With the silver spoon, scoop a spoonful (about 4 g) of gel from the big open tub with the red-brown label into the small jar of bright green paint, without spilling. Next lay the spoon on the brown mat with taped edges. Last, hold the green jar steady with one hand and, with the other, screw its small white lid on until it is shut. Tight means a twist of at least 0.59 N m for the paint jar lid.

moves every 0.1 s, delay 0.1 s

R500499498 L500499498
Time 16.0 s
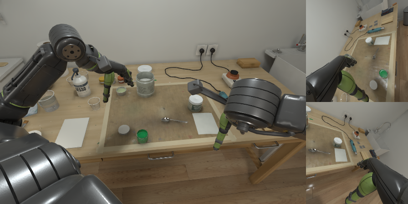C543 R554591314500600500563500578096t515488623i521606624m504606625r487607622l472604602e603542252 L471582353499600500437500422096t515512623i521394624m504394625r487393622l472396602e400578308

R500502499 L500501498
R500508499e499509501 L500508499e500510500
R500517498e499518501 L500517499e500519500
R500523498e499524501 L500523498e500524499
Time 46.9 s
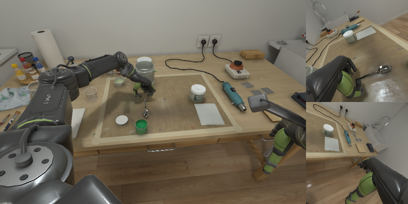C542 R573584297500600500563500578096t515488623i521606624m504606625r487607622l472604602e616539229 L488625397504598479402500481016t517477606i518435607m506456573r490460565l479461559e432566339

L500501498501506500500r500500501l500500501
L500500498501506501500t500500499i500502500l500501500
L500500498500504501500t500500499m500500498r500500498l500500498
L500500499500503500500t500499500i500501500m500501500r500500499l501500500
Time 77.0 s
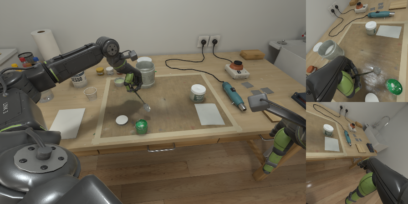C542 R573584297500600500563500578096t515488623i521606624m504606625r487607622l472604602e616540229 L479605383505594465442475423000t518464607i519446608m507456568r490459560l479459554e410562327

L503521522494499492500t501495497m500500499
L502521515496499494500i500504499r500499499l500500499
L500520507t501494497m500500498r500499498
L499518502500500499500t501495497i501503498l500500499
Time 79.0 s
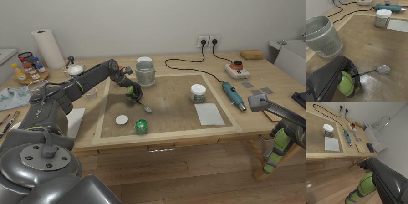C542 R573584297500600500563500578096t515488623i521606624m504606625r487607622l472604602e616539229 L477632397518588455439474425000t517464606i519446608m507456567r490459560l479459554e423577332

L500500498i501504498m500500498r500499498
hold
Ll500499499
Lt500497499i500503499r500500499
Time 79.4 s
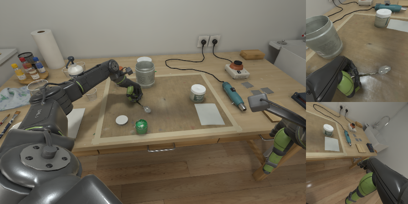C542 R573584297500600500563500578096t515488623i521606624m504606625r487607622l472604602e616539229 L477632396518588455439474425000t518462605i520448607m507456565r490458558l478459553e423577332

Lm500499499
hold
hold
hold
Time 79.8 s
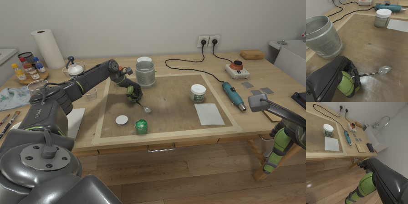C542 R573584297500600500563500578096t515488623i521606624m504606625r487607622l472604602e616539229 L477632396518588455439474425000t518462606i519448607m507455565r490458558l478458552e423577332

hold
hold
hold
hold
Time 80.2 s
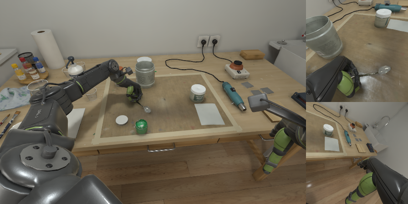C542 R573584297500600500563500578096t515488623i521606624m504606625r487607622l472604602e616539229 L477632396518588455439474425000t518462606i519448607m507455564r490458558l478458552e423577332

hold
hold
hold
hold
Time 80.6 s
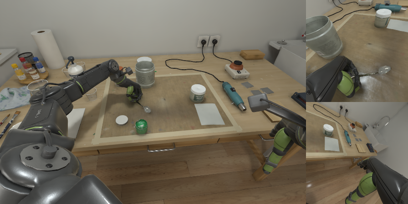C542 R573584297500600500563500578096t515488623i521606624m504606625r487607622l472604602e616539229 L477632396518588455439474425000t518462606i519448607m507455564r490458558l478458552e423577332

hold
hold
hold
hold
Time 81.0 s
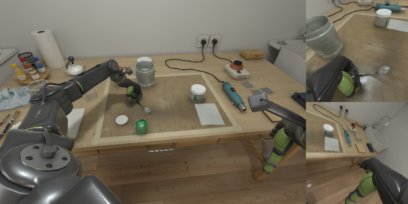C542 R573584297500600500563500578096t515488623i521606624m504606625r487607622l472604602e616539229 L477632396518588455439474425000t518462606i519448607m507455564r490458558l478458552e423577332

hold
hold
hold
hold
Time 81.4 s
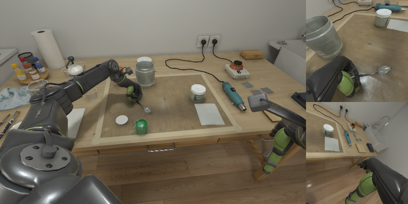C542 R573584297500600500563500578096t515488623i521606624m504606625r487607622l472604602e616539229 L477632396518588455439474425000t518462606i519448607m507455564r490458558l478458552e423577332

hold
hold
hold
hold
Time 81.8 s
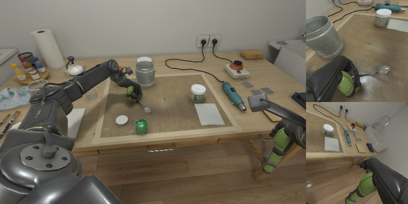C542 R573584297500600500563500578096t515488623i521606624m504606625r487607622l472604602e616539229 L477632396518588455439474425000t518462606i519448607m507455564r490458558l478458552e423577332

hold
hold
hold
hold
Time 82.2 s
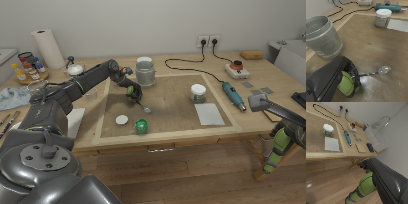C542 R573584297500600500563500578096t515488623i521606624m504606625r487607622l472604602e616539229 L477632396518588455439474425000t518462606i519448607m507455564r490458558l478458552e423577332

hold
hold
hold
hold
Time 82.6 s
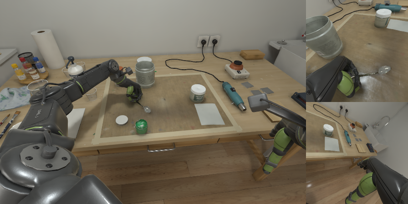C542 R573584297500600500563500578096t515488623i521606624m504606625r487607622l472604602e616539229 L477632396518588455439474425000t518462606i519448607m507455564r490458558l478458552e423577332

hold
hold
hold
hold
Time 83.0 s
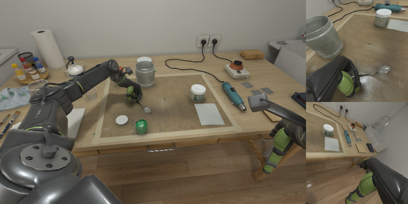C542 R573584297500600500563500578096t515488623i521606624m504606625r487607622l472604602e616539229 L477632396518588455439474425000t518462606i519448607m507455564r490458558l478458552e423577332

hold
hold
hold
hold
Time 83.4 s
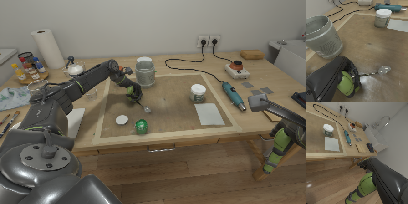C542 R573584297500600500563500578096t515488623i521606624m504606625r487607622l472604602e616539229 L477632396518588455439474425000t518462606i519448607m507455564r490458558l478458552e423577332

hold
hold
hold
hold
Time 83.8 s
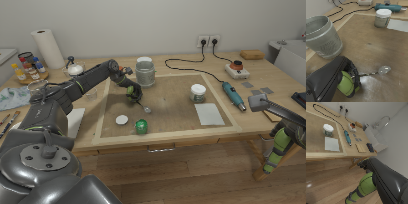C542 R573584297500600500563500578096t515488623i521606624m504606625r487607622l472604602e616539229 L477632396518588455439474425000t518462606i519448607m507455564r490458558l478458552e423577332

hold
hold
hold
hold
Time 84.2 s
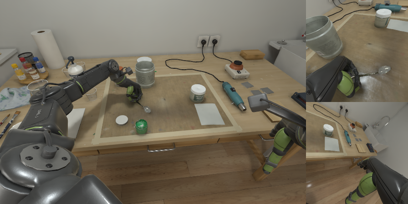C542 R573584297500600500563500578096t515488623i521606624m504606625r487607622l472604602e616539229 L477632396518588455439474425000t518462606i519448607m507455564r490458558l478458552e423577332

hold
hold
hold
hold
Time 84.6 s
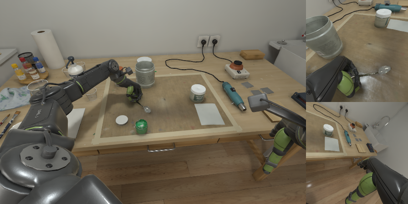C542 R573584297500600500563500578096t515488623i521606624m504606625r487607622l472604602e616539229 L477632396518588455439474425000t518462606i519448607m507455564r490458558l478458552e423577332

hold
hold
hold
hold
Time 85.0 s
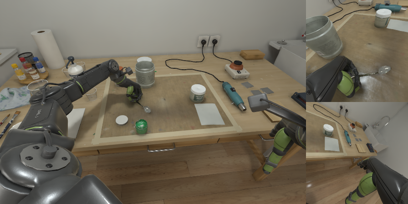C542 R573584297500600500563500578096t515488623i521606624m504606625r487607622l472604602e616539229 L477632396518588455439474425000t518462606i519448607m507455564r490458558l478458552e423577332

hold
Lt500498499i501504497
hold
hold
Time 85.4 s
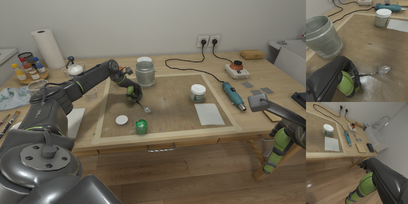C542 R573584297500600500563500578096t515488623i521606624m504606625r487607622l472604602e616539229 L477632396518588455439474425000t518462606i519448607m507455564r490458558l478458552e423577332

hold
hold
hold
hold
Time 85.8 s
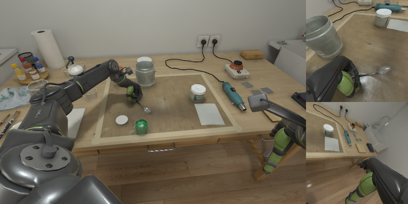C542 R573584297500600500563500578096t515488623i521606624m504606625r487607622l472604602e616539229 L477632396518588455439474425000t518463606i519448607m507455564r490458558l478458552e423577332

hold
hold
hold
hold
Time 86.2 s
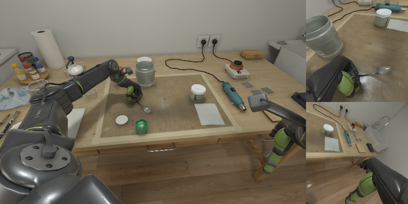C542 R573584297500600500563500578096t515488623i521606624m504606625r487607622l472604602e616539229 L477632396518588455439474425000t518463606i519448607m507455564r490458558l478458552e423577332

hold
hold
hold
hold
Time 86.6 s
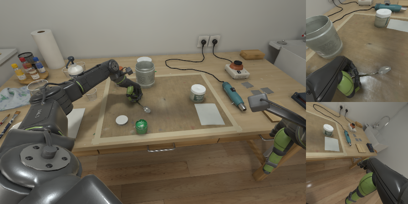C542 R573584297500600500563500578096t515488623i521606624m504606625r487607622l472604602e616539229 L477632396518588455439474425000t518463606i519448607m507455564r490458558l478458552e423577332

hold
hold
hold
hold
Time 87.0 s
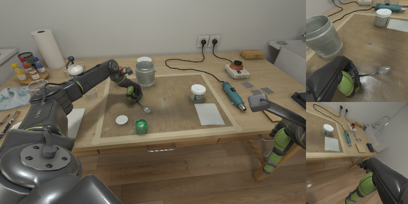C542 R573584297500600500563500578096t515488623i521606624m504606625r487607622l472604602e616539229 L477632396518588455439474425000t518463606i519448607m507455564r490458558l478458552e423577332

hold
hold
hold
hold
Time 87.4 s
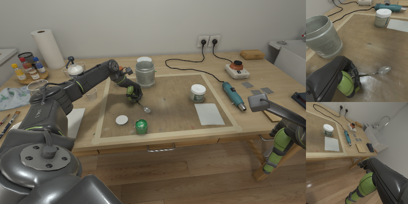C542 R573584297500600500563500578096t515488623i521606624m504606625r487607622l472604602e616539229 L477632396518588455439474425000t518463606i519448607m507455564r490458558l478458552e423577332

hold
hold
hold
hold
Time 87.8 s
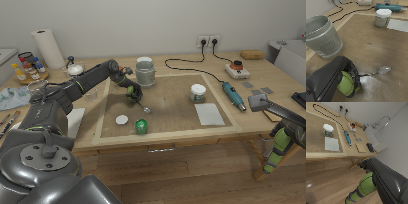C542 R573584297500600500563500578096t515488623i521606624m504606625r487607622l472604602e616539229 L477632396518588455439474425000t518463606i519448607m507455564r490458558l478458552e423577332

hold
hold
hold
hold
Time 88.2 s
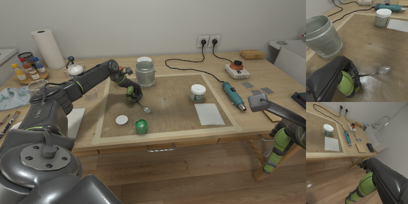C542 R573584297500600500563500578096t515488623i521606624m504606625r487607622l472604602e616539229 L477632396518588455439474425000t518463606i519448607m507455564r490458558l478458552e423577332

hold
hold
hold
hold
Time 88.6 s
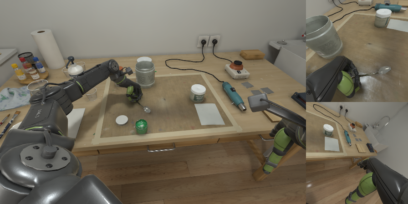C542 R573584297500600500563500578096t515488623i521606624m504606625r487607622l472604602e616539229 L477632396518588455439474425000t518463606i519448607m507455564r490458558l478458552e423577332

hold
hold
hold
hold
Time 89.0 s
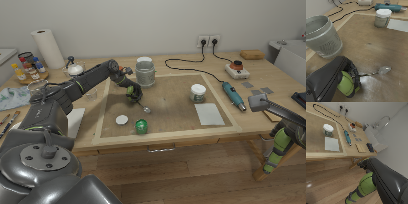C542 R573584297500600500563500578096t515488623i521606624m504606625r487607622l472604602e616539229 L477632396518588455439474425000t518463606i519448607m507455564r490458558l478458552e423577332

hold
hold
hold
hold
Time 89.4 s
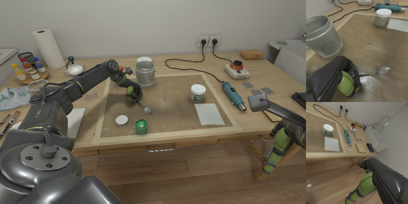C542 R573584297500600500563500578096t515488623i521606624m504606625r487607622l472604602e616539229 L477632396518588455439474425000t518463606i519448607m507455564r490458558l478458552e423577332

hold
hold
hold
hold
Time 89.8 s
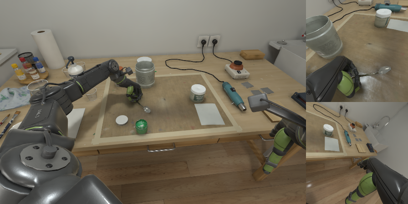C542 R573584297500600500563500578096t515488623i521606624m504606625r487607622l472604602e616539229 L477632396518588455439474425000t518463606i519448607m507455564r490458558l478458552e423577332

hold
hold
hold
hold
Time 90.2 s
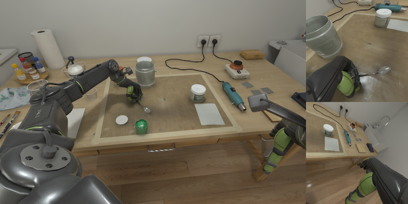C542 R573584297500600500563500578096t515488623i521606624m504606625r487607622l472604602e616539229 L477632396518588455439474425000t518463606i519448607m507455564r490458558l478458552e423577332

hold
Lt500497499i500503498
hold
hold
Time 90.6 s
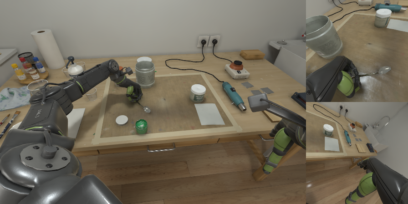C542 R573584297500600500563500578096t515488623i521606624m504606625r487607622l472604602e616539229 L477632396518588455439474425000t518463606i519448607m507455564r490458558l478458552e423577332

hold
hold
hold
hold
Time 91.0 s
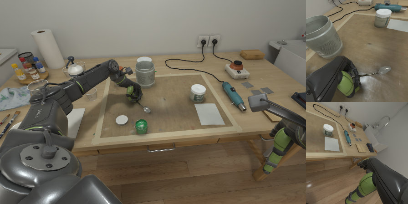C542 R573584297500600500563500578096t515488623i521606624m504606625r487607622l472604602e616539229 L477632396518588455439474425000t518463606i519448607m507455564r490458558l478458552e423577332

hold
hold
hold
hold
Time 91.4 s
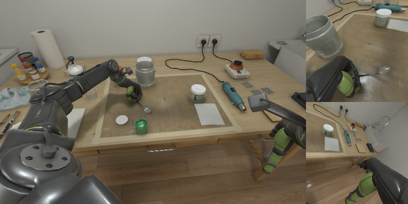C542 R573584297500600500563500578096t515488623i521606624m504606625r487607622l472604602e616539229 L477632396518588455439474425000t518463606i519448607m507455564r490458558l478458552e423577332

hold
hold
hold
hold
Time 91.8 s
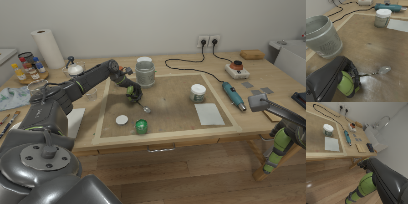C542 R573584297500600500563500578096t515488623i521606624m504606625r487607622l472604602e616539229 L477632396518588455439474425000t518463606i519448607m507455564r490458558l478458552e423577332

hold
hold
Lt500498500i500501499
Lt500501500i500501500
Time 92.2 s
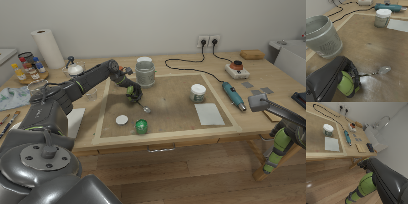C542 R573584297500600500563500578096t515488623i521606624m504606625r487607622l472604602e616539229 L477632396518588455439474425000t518463606i519448607m507455564r490458558l478458552e423577332

Lt500502500i500498500
Lt500505501i499495500
Lt500510500i498486500m500500502r500500502l500500501
Lt500508501i498484501m500501505r500500503l501502503
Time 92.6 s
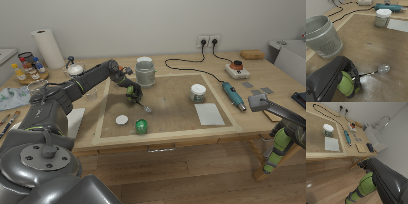C542 R573584297500600500563500578096t515488623i521606624m504606625r487607622l472604602e616539229 L477632396518588455439474425001t517466606i519446606m507455565r490458558l478458552e423577332

Lt500504500i498485501m500500504r500500504l500501503
Li498489501m499500506r500500503l501502503
Li499493501m499501505l501502503
Lr500500502l501501503
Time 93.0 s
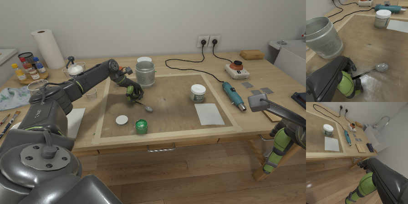C542 R573584298500600500563500578096t515488623i521606624m504606625r487607622l472604602e616539229 L477632397518588456439475425014t517472606i517430606m506456571r490458562l478461556e423577332

Li499499502m500500502r500500502
Li499500502
Li499501502r500501501l500500501
Li500502502r500501501
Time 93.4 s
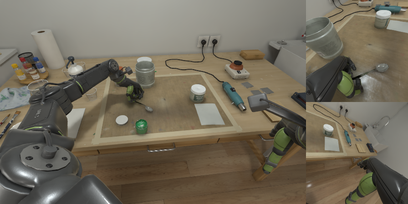C542 R573584298500600500563500578096t515488623i521606624m504606625r487607622l472604602e616540229 L477631397518588456439475425014t517472606i517430607m506456574r490458564l479461559e423577332

Li500502502
Lr500501501
Li500501501
R498500500501499501500 L500500498i499500501
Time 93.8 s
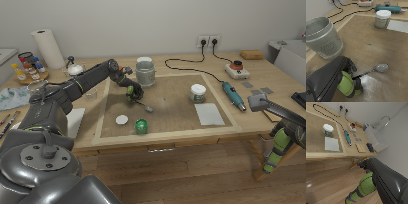C542 R573584298500600500563500578096t515488623i521606624m504606625r487607622l472604602e616540229 L477631397518588456439475425012t517472606i517434608m506456574r490459565l479461559e423577332

R494502503502499502500 L500498498
R488505507504498505500 L500492498500499501500
R482507510505496507500 L500484498500498501500
R477509513507494509500 L499478497501495501500i500501499
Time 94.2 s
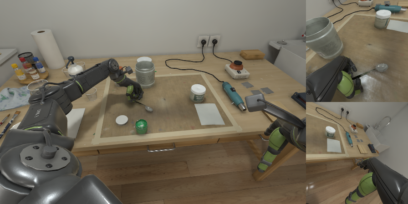C542 R569586300494600504561500579096t515488623i521606624m504606625r487607622l472604602e616542231 L477630396518588456440474424012t517472606i517433609m506456574r490460566l479461559e422575332

R471512517509493512500 L498476495503491501500
R467514520510493514500 L496478492504488502500
R466515521510493514500 L495482488504486502500i500500499
R465515522510492515500 L494486485504485502500
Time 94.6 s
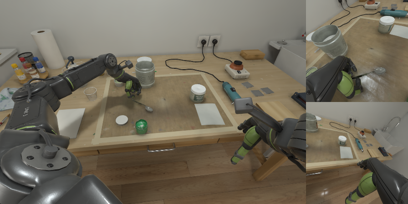C542 R555592309476596515552500585096t515488623i521606624m504606625r487607622l472604602e614553235 L476621394521590463452476415012t517472606i517434608m506456574r490460566l479461559e412568327

R465516522509492515500 L494489484504484503500
R465516522509492515500 L494490483504483503500
R466516523509492516500 L494491483503483503500
R466516523508492517500 L494492484503483504500
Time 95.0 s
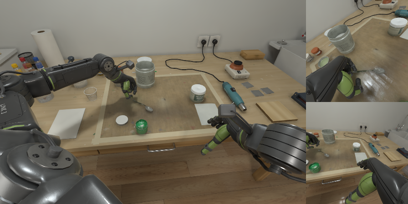C542 R538599320453585522541499591096t515488623i521606624m504606625r487607622l472604602e611567240 L474617388525593475476481405012t517472606i517434608m506456574r490460566l479461559e403558321

R465516523507493516500 L495493484503483504500
R466515523506493516500 L496494485503483504500
R467515522506493516500 L495495485503482505500
R471514520506494514500 L495495486502482505500
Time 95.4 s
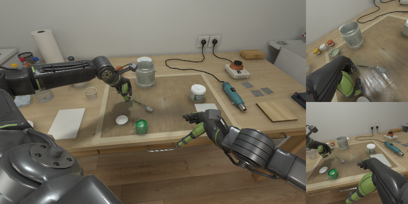C542 R522605330431569523530499595096t515488623i521606624m504606625r487607622l472604602e603581244 L471615382524596486503485401012t517472606i517434608m506456574r490460566l479461559e400552318

R476511516505495511500 L496495486502483505500
R483508511503496508500 L496496486501483505500
R489505507502498506500 L496498486501483505500
R495502504 L496498486501483506500
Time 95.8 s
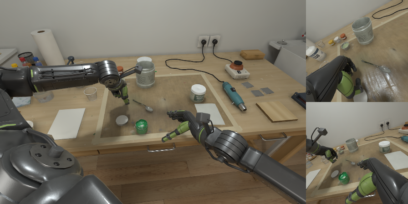C542 R512610337420556521523497597096t515488623i521606624m504606625r487607622l472604602e597587247 L469613377519598494530489405012t517472606i517434608m506456574r490460566l479461559e401554319

R499500501 L496498486501483506500
L496498486500483506500
L496499487500483506500
L496499487500483506500
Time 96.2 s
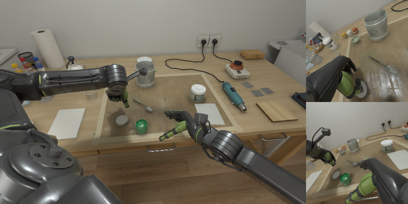C542 R512610338419555521524497597096t515488623i521606624m504606625r487607622l472604602e596588247 L466613371511599499555494416012t517472606i517434608m506456574r490460566l479461559e405560322

L496500486499483506500e512512510
L496500487499484505500e512510509
L496500489499486505500
L497501491499489504500
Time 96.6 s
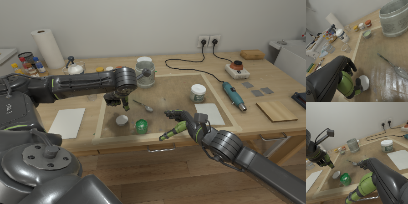C542 R511610338419555521524497597096t515488623i521606624m504606625r487607622l472604602e596588247 L464613366503600501574498433012t517472606i517434608m506456574r490460566l479461559e410565326

L498499494499493503500
L499499496
L500499498500499500500
hold
